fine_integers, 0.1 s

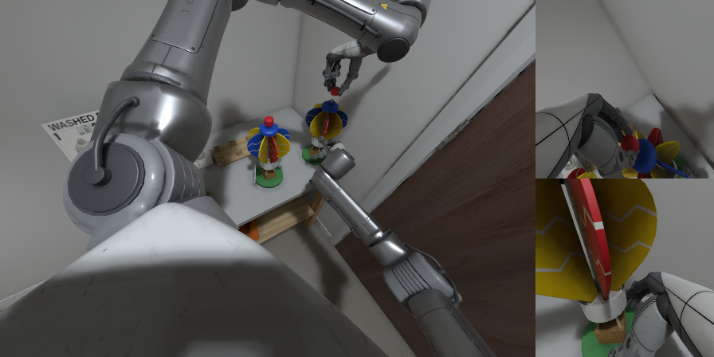R 663 260 806, 17 65 -74, 97 -23 2, 73, tips 11 7 134, 26 95 136, 7 95 136, -11 43 71. L 670 283 1070, 0 0 -100, -23 -97 0, 20, tips 15 -32 134, 26 -69 135, 7 -67 135, -11 -47 60. Base. Head 43 54. Camera 110 52 1361, 43 40 -81, 69 -73 0
66278,25966,80558,-20269,-16079,-7927,7256,1133,653,13437,2553,9524,13563,663,9535,13560,-1066,4348,7121,67041,28275,106973,31181,-3691,-46,2018,1547,-3160,13377,2561,-6868,13507,701,-6729,13505,-1098,-4699,6031,0,0,0,7566,9393

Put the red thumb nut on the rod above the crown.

66246,25994,80564,-20270,-16081,-7930,7270,1178,644,13441,2550,9543,13562,660,9554,13562,-1065,4348,7130,66995,28269,106414,31177,-3698,-65,575,1548,-4461,12975,2450,-6319,13357,668,-5985,13220,-1097,-4707,6034,-2,-27,-4,7564,9393
